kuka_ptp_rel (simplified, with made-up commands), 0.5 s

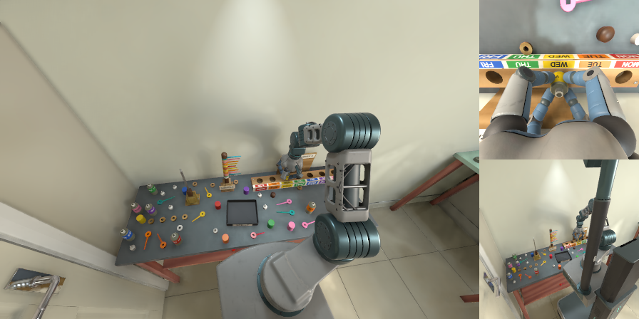R joints 74 -63 33 108 0 35 -49, 502 -229 70, 8 -1 -100, 77 63 5, 28, tips 0 -23 157, 24 0 157, 0 23 157, -23 0 157. Torso joints 577. Base. Camera 17 145 789, 66 -16 -73, -23 -97 0

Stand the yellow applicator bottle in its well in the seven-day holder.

PTP_REL {A1 -0.04, A2 0.05, A3 0.36, A4 0.00, A5 0.00, A6 -0.35, A7 -0.02}
GRIP(33.1)
SET_thumb({thumb_x 0.0, thumb_y -11.3, thumb_z 3.2})
SET_index({index_x 16.2, index_y 0.0, index_z 6.1})
SET_middle({middle_x 0.0, middle_y 16.4, middle_z 6.1})
SET_ring({ring_x -16.4, ring_y 0.0, ring_z 6.1})
